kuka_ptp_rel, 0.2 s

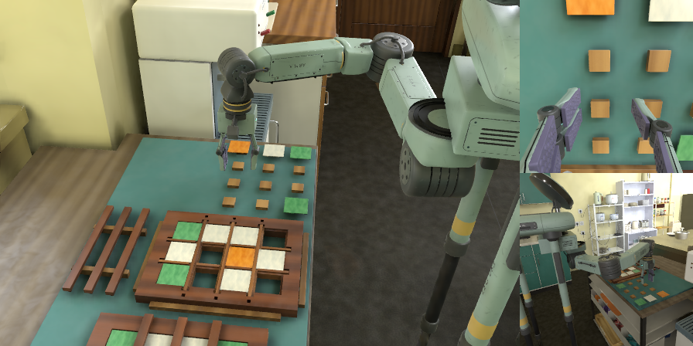R joints 82 97 -84 113 -81 92 -62, 638 -187 827, 0 1 -100, -100 -7 0, 60. Torso joints 583. Base. Camera 401 808 1557, 15 -79 -60, -98 -18 0

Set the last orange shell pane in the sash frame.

PTP_REL {A1 1.24, A2 -0.30, A3 -0.62, A4 -6.22, A5 -0.81, A6 0.50, A7 -7.05}
